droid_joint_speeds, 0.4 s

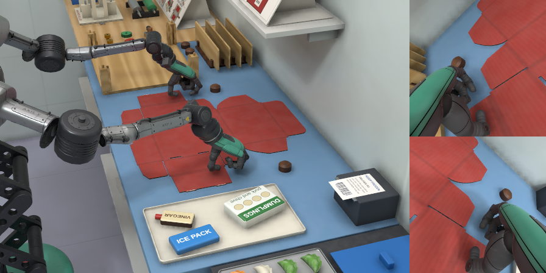R joints 75 35 -77 61 57 -52 33, 683 -236 4, -8 0 -100, 100 0 -8, 22, tips 16 21 106, 17 72 107, 6 44 75, -10 40 66, -21 39 59. L joints 54 18 -29 62 24 -67 16, 682 214 4, -8 1 -100, -100 0 8, 22, tips 16 -21 106, 17 -73 108, 6 -43 74, -10 -40 66, -21 -39 60. Torso joints 225. Base. Camera 236 -1527 975, 24 81 -53, 96 -29 -1

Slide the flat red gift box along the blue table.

[-0.04, 0.05, -0.01, 0.10, -0.04, 0.01, 0.06, 0.77, 0.000, 0.000, 0.000, 0.000, 0.000, 0.000, 0.000, 0.000, 0.000, 0.000, 0.000, 0.000, 0.000, 0.000, 0.000, -0.07, 0.02, 0.00, 0.08, -0.01, 0.00, 0.03, 0.78, 0.000, 0.000, 0.000, 0.000, 0.000, 0.000, 0.000, 0.000, 0.000, 0.000, 0.000, 0.000, 0.000, 0.000, 0.000, 0.000, 0.000, 0.000, 0.000]
